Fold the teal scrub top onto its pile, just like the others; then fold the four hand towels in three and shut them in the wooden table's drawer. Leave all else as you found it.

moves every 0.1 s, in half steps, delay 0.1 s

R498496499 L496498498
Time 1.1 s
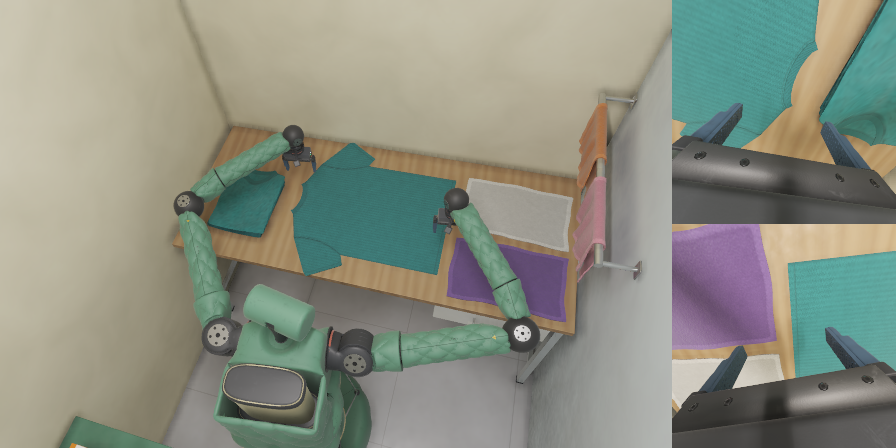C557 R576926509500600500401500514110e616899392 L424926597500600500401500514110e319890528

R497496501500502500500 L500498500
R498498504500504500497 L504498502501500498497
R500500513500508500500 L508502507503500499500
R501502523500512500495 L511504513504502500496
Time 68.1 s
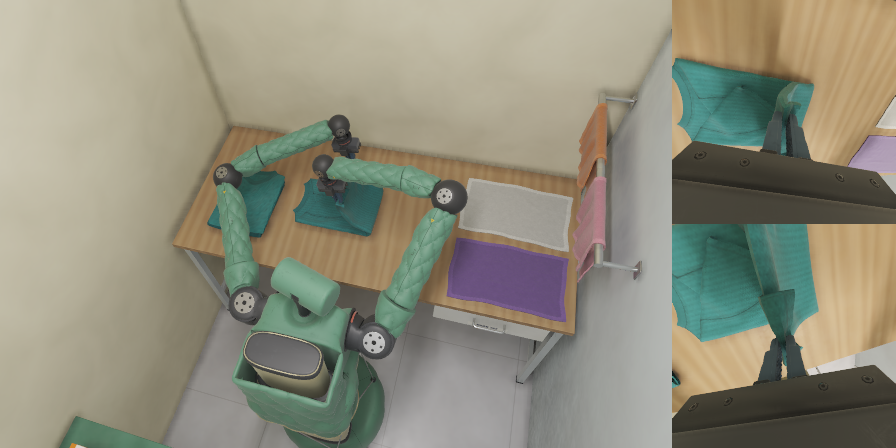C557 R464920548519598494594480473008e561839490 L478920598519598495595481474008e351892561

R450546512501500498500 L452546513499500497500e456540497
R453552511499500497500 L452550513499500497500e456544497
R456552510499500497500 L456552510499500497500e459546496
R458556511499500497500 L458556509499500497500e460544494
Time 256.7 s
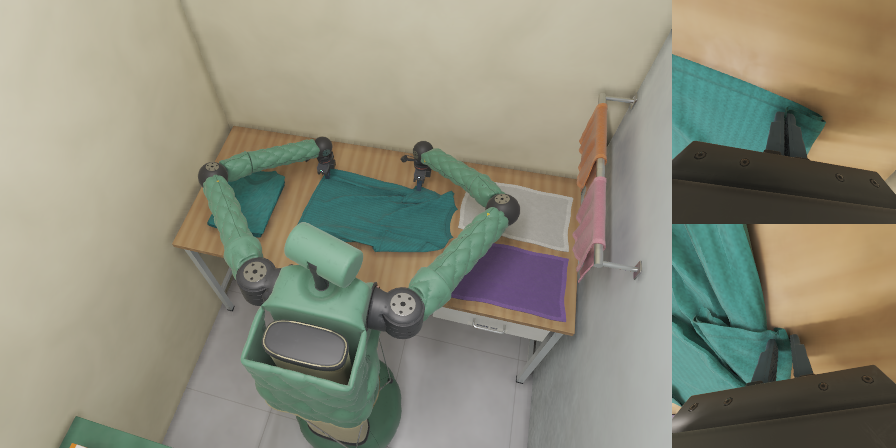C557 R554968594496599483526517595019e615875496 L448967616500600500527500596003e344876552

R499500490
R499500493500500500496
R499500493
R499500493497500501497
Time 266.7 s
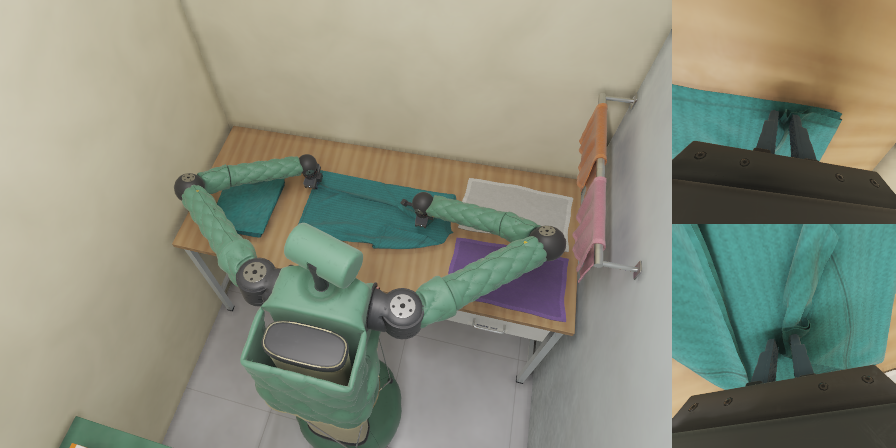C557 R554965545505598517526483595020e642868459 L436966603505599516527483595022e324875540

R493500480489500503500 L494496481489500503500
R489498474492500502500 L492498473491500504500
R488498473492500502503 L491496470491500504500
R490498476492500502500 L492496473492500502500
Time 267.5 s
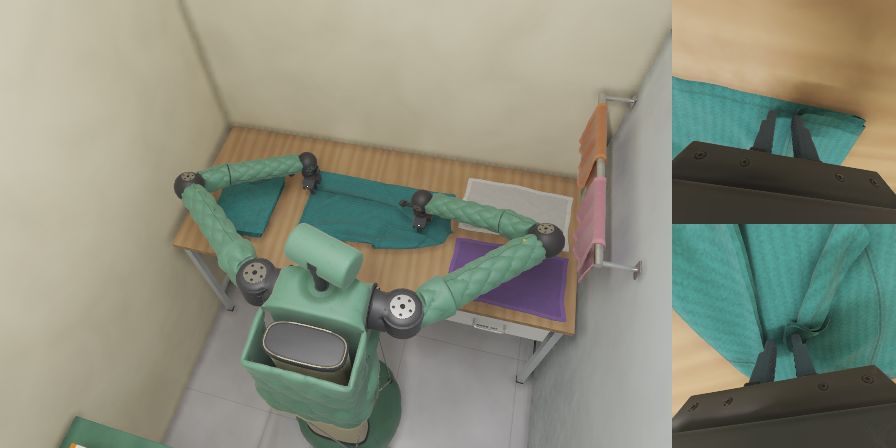C557 R550960538501600502526497596023e642866460 L433961594501600502527498596022e322873539

R493456496e494480511 L497458489
R497470496497500501500 L499470493
R498480499 L500482496
L500494496
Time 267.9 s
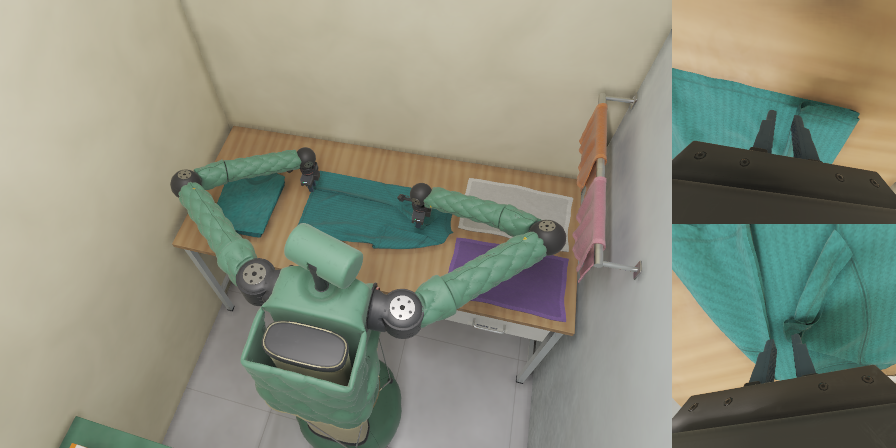C557 R549954538500600500526500596023e642863460 L432955593500600501527499596022e322869538

hold
L501496498
hold
R494492499500500500503 L499492493500500500503
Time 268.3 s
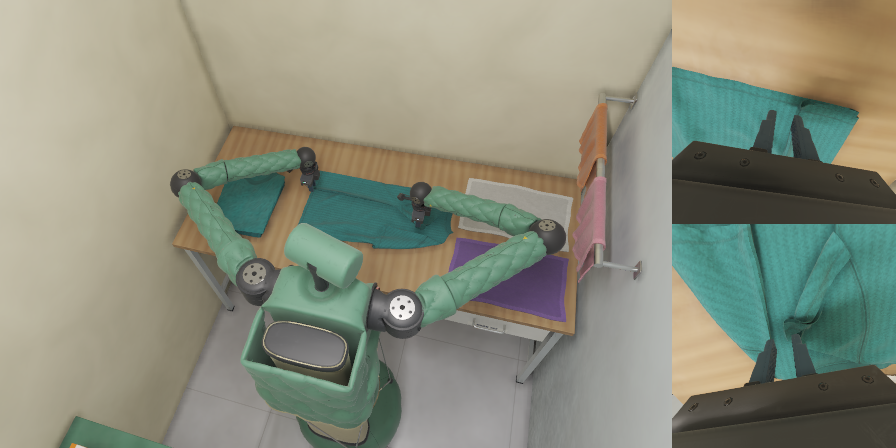C557 R549954538500600500526500596023e642863460 L432955593500600500527500596022e322869538

R481482501 L494482481
R462466507500500500505 L485470465500500500505
R441452511 L474456443
R425446516e461476567 L469452424
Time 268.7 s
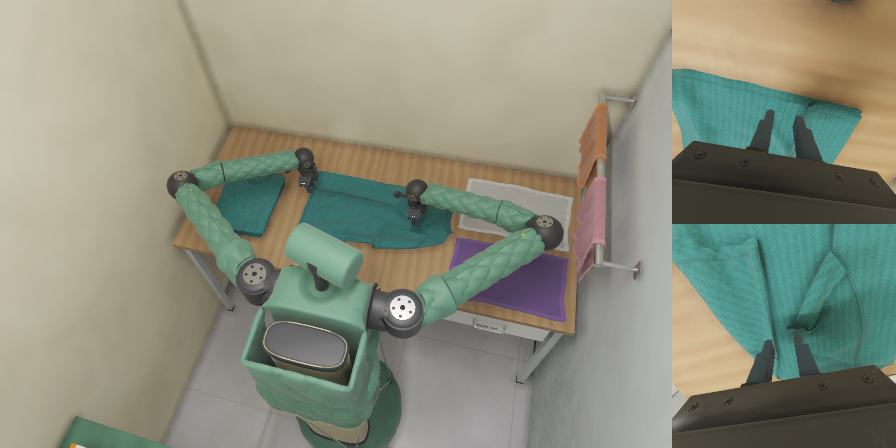C557 R541948540500600500526500596028e638860466 L430949586500600501527499596027e316867534

R421456516 L466462416
R422472514500500500504 L466474416497500501505
R425488516 L467488414
R427496517e448500570 L466494408
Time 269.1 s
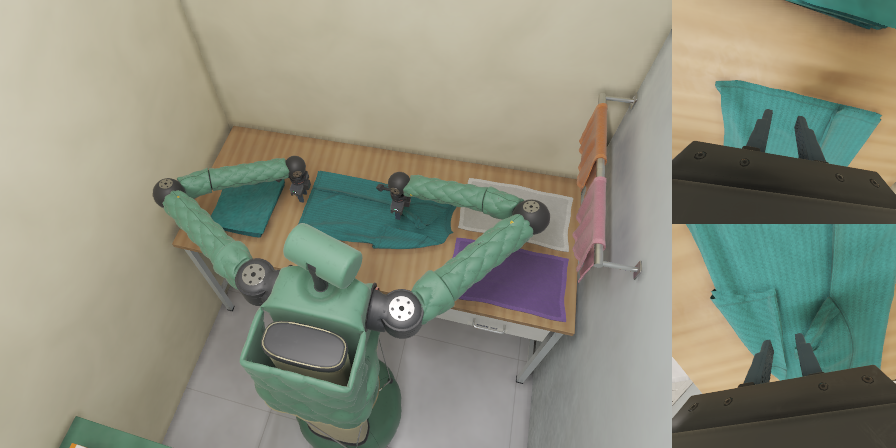C557 R521941544501600500526500596032e629857481 L422944565500600500527500596032e306867524

R431500514 L466498408500500500500e458506456
R434498512500500500503 L467496411e464504457
R451496507 L476496432e473502469
R472500505 L486498456499500502503e490500485
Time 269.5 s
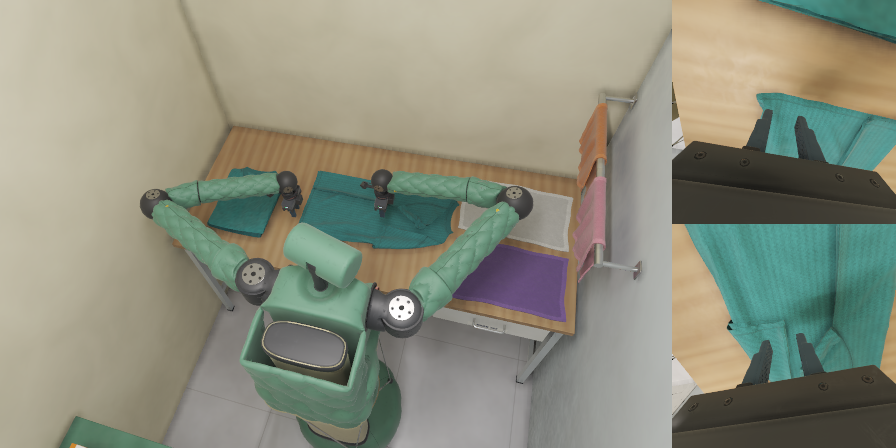C557 R509941546501600500526500596035e619856492 L415944548500600500527500596032e297867513

R492498502 L496496482e497502501
Le504502505
L502498496
hold
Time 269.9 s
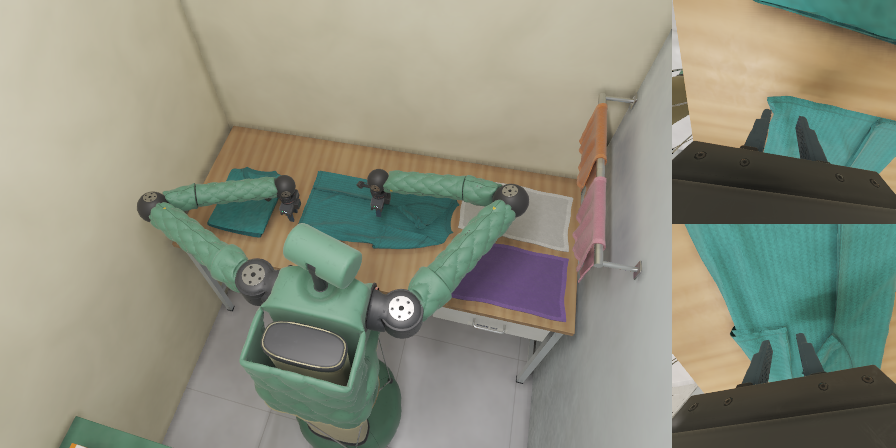C557 R508942547501600500526500596035e618856493 L415944547500600500527500596035e296867512

hold
R499496497
hold
hold
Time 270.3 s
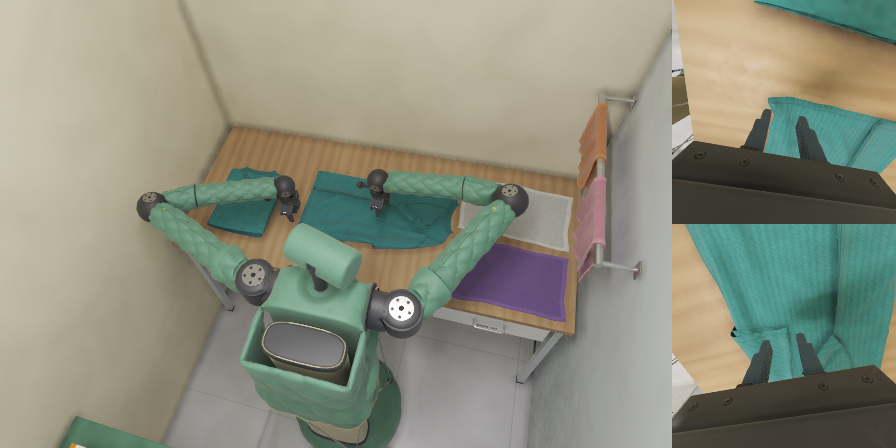C557 R508941547501600500526500596035e618856493 L415944547500600500527500596035e296867512

hold
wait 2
R504498497
hold
hold
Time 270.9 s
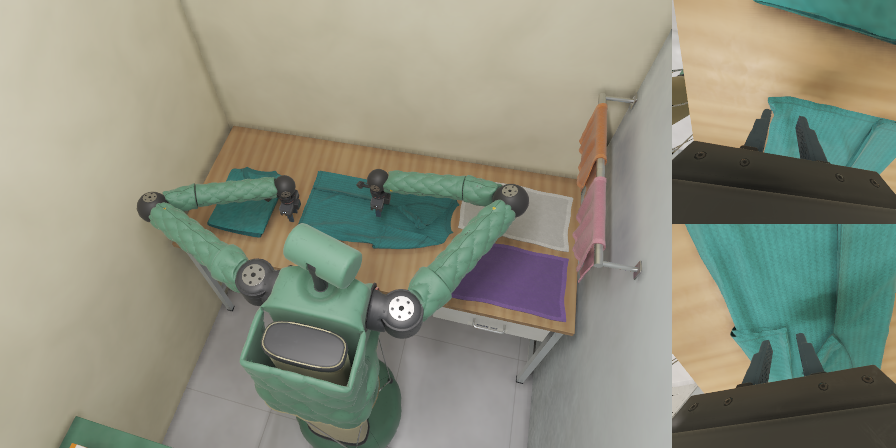C557 R508941547501600500526500596035e618856493 L415944547500600500527500596035e296867512

hold
R505506496 L502504492501500498500
R509518491 L503514486504500497497
R517532486 L504526477508500498500
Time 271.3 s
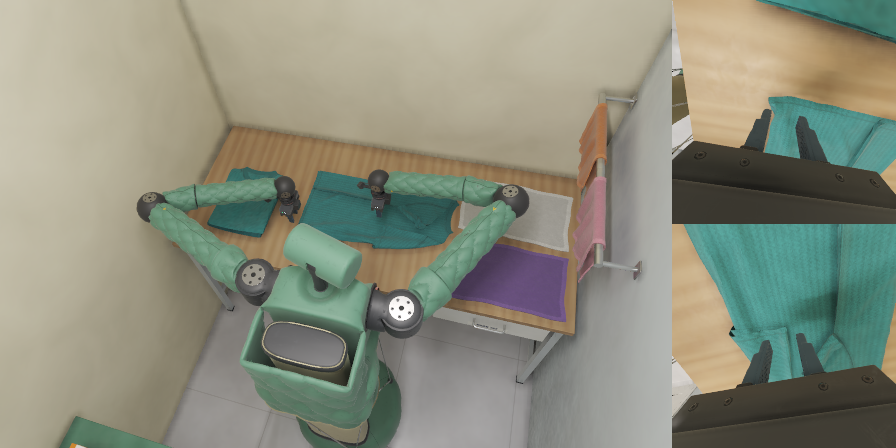C557 R509944546501600500526500596035e619857492 L415946545501600502527498596032e295868512

R522540485 L505534471510500499500
R524546486 L506538469511500497500
R521546486 L505538473511500497500
R515544490 L504540480511500497500
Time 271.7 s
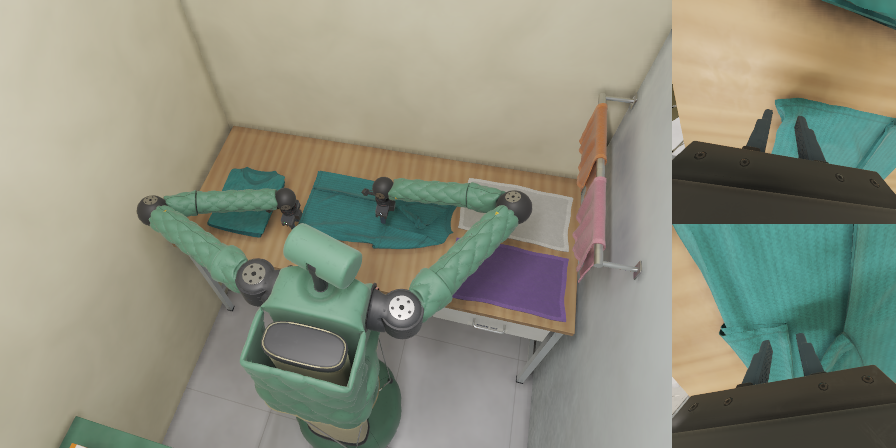C557 R514955544501600500526500596035e622863489 L416955540503599510527490596032e294872510

R511540492 L504538489511500497500
R507538495 L503536495
R505534496e496518507 L504532497
R504530497 L503530499e514506517
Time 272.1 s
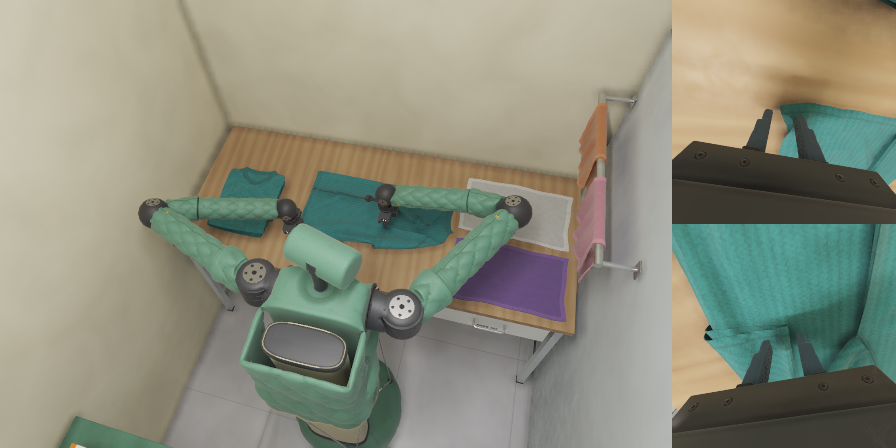C557 R515962543501600500526500596035e622868489 L417963539504599513527486595032e295875511

R504526497 L502528501
R502518496 L502520501
R502510496 L503512499
R501502498 L503502499
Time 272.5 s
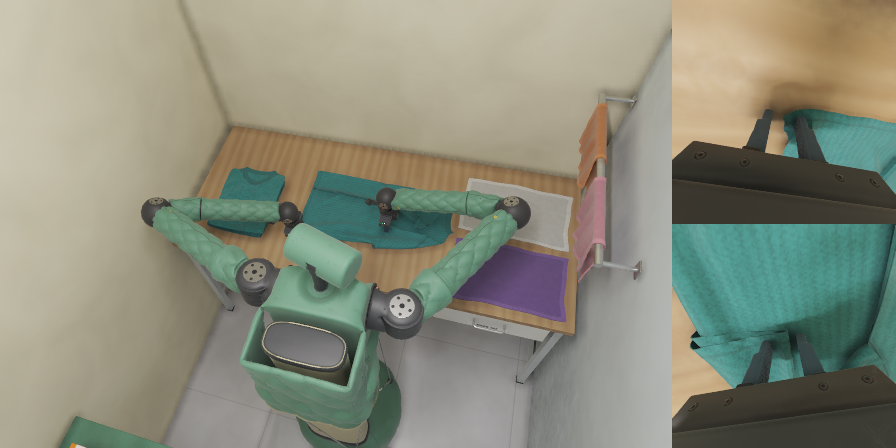C557 R516967543501600500526500596035e622870490 L417968540504599513527486595033e296876512

L501500498
hold
hold
R500498496500500500495 L502500501500500500494
R499498493500500500490 L504500502500500500490
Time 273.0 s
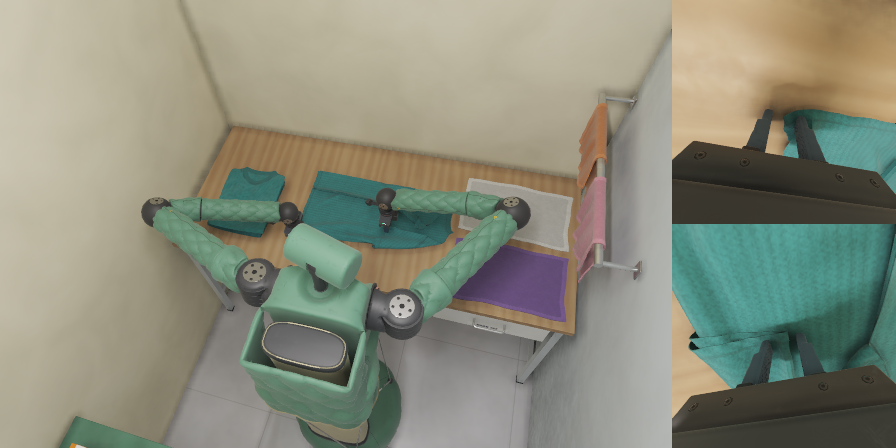C557 R516967543501600500526500596035e622870490 L417968540504599513527487595032e296876513

R499498493 L503500504
R499498493502500501485 L503500504503500499495
R499498493
R499498493500500500494 L504498502500500500494
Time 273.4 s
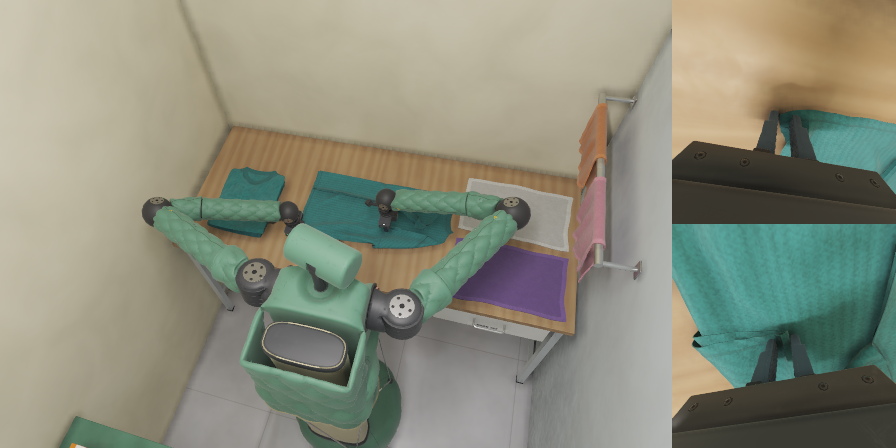C557 R515967542500600500526500596020e622870489 L417968540504599513527486595018e297876513

R499498493 L503500504
R501498494500500500496 L503500504500500500497
R499498493 L503498504
R499498493500500500497 L502500501500500500497
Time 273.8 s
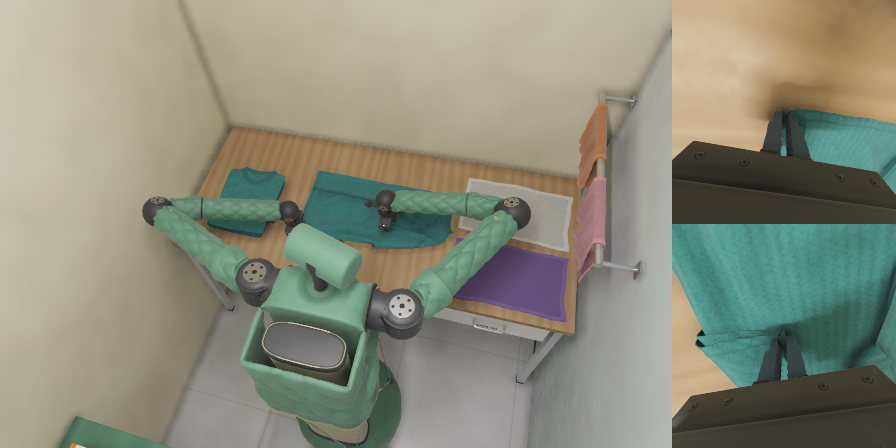C557 R515967541500600500526500596009e622871489 L418968542504599513527486595008e297876514

R499498493 L502500501
R499496493 L502500501
R499498493 L503500504
R499498493
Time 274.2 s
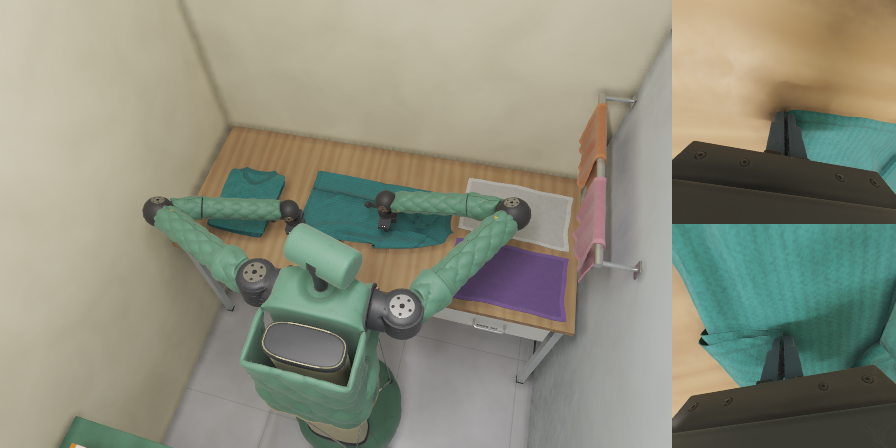C557 R515967540501600500526500596004e622871489 L418968542504599513527487595002e297876514

hold
L501500498
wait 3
R502492496
R501486494499500502500 L502498496499500502500
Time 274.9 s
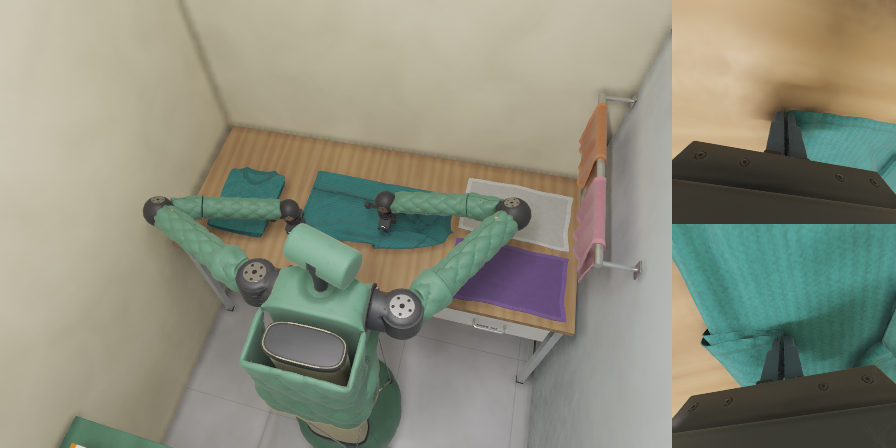C557 R514967539501600500526500596004e622870489 L418968543504599513527487595002e297876514

R502474492496500503500 L500494496496500503500
R502464488495500502500 L500490496495500502500
R503454481492500502500 L500486496492500502500
R506448476489500503500 L498484495491500504500
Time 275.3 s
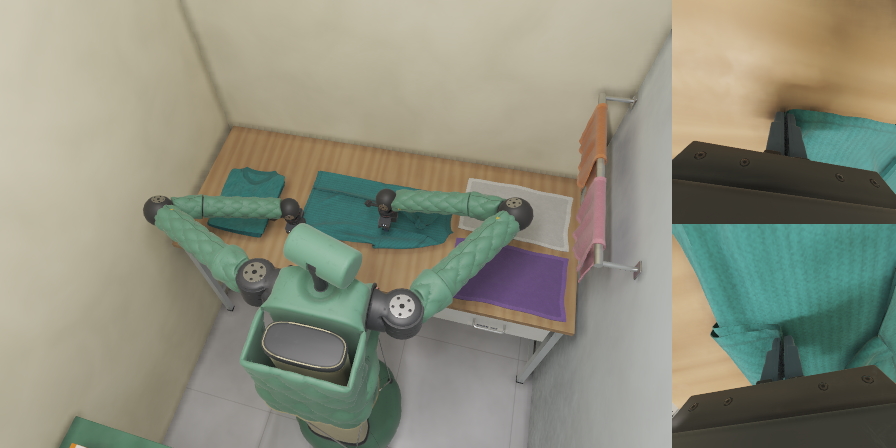C557 R515960537499600496526504596004e624867487 L418967543503600509527491596002e298876514

R508444473489500503500e508474489 L498482495489500503500e508496511
R509446466489500503500 L498482495489500503500e509492512
R509450462486500504500 L497484496489500503500
R513454459486500504500 L498486495489500503500
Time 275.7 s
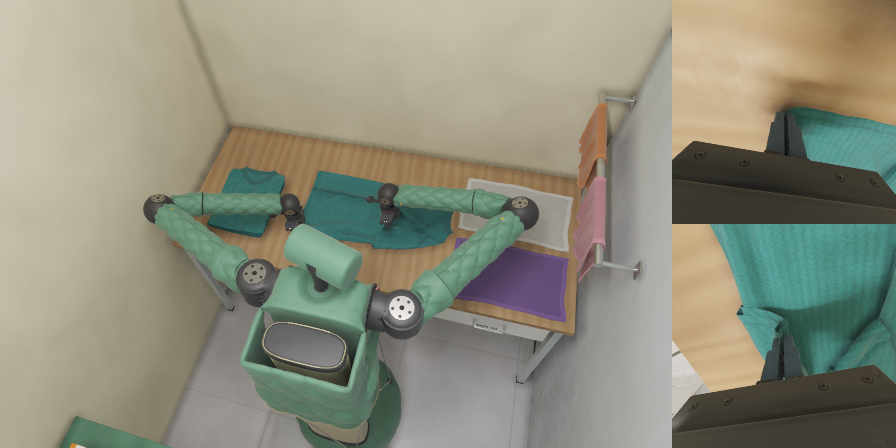C557 R516950531497599488526512596004e628861483 L417964542501600502527498596002e298874515

R518458451486500504500 L498488492489500503500
R522458444487500502500 L498484492491500504500
R522462439489500503500 L495486493491500504500
R525466434488500505500 L495488493489500503500
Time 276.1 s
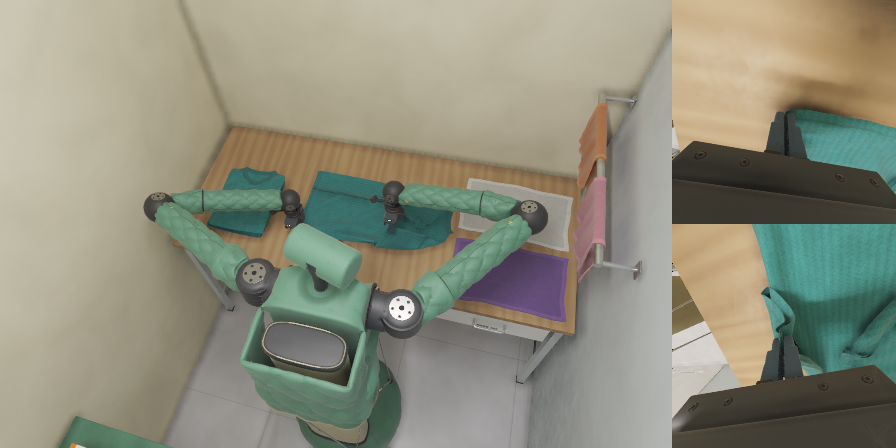C557 R521940519494597478526523594004e633859474 L416961541498600493527507596002e299873516

R526474432486500504500 L494490490489500503500
R525482434487500502500e525498459 L495490488491500504500
R523490437487500502500e524502461 L496492491492500502500
R521496436486500504500e521508461 L496494491492500502500
